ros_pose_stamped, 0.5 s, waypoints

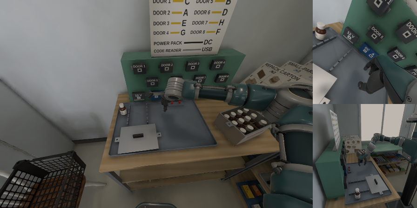R 572 -25 147, 0 -1 -100, 98 21 0, 25, tips 15 19 124, 15 75 125, 6 44 74, -10 40 66, -22 39 59. Base. Camera 137 0 579, 72 3 -69, 4 -100 0
pose: {position: {x: 0.5720, y: -0.0255, z: 0.1474}, orientation: {x: 0.630, y: 0.777, z: -0.004, w: 0.003}}
gripper: {position: 0.0247}
thumb: {thumb_x: 0.0148, thumb_y: 0.0194, thumb_z: 0.1244}
index: {index_x: 0.0154, index_y: 0.0745, index_z: 0.1249}
middle: {middle_x: 0.0063, middle_y: 0.0436, middle_z: 0.0740}
ring: {ring_x: -0.0099, ring_y: 0.0401, ring_z: 0.0661}
little: {little_x: -0.0217, little_y: 0.0391, little_z: 0.0594}
base: {forward: 0.0000, left: 0.0000, turn_left: 0.000}

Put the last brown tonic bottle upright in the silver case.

pose: {position: {x: 0.6112, y: 0.1645, z: 0.1456}, orientation: {x: 0.476, y: 0.879, z: -0.003, w: -0.001}}
gripper: {position: 0.0250}
thumb: {thumb_x: 0.0150, thumb_y: 0.0188, thumb_z: 0.1244}
index: {index_x: 0.0154, index_y: 0.0746, index_z: 0.1249}
middle: {middle_x: 0.0063, middle_y: 0.0438, middle_z: 0.0732}
ring: {ring_x: -0.0099, ring_y: 0.0402, ring_z: 0.0657}
little: {little_x: -0.0215, little_y: 0.0391, little_z: 0.0594}
base: {forward: 0.0001, left: 0.0001, turn_left: 0.000}
